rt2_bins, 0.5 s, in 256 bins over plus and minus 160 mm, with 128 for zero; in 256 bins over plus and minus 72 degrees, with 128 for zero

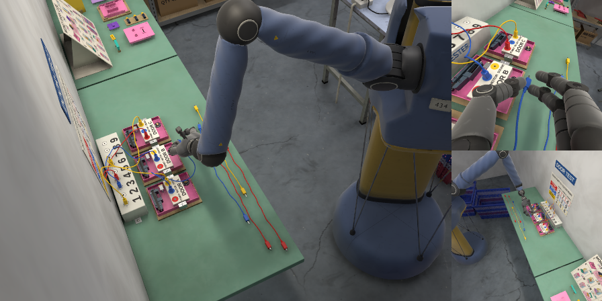R 180 -953 99, -60 -53 -61, -73 68 13, 9, tips 0 -12 175, 15 26 178, -15 13 176. Base. Camera 1211 -521 1375, -61 -15 -78, -14 99 -8

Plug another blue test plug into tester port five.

0 143 94 163 131 89 96 255 128 128 128 128 128 128 128 128 128 128 128 128
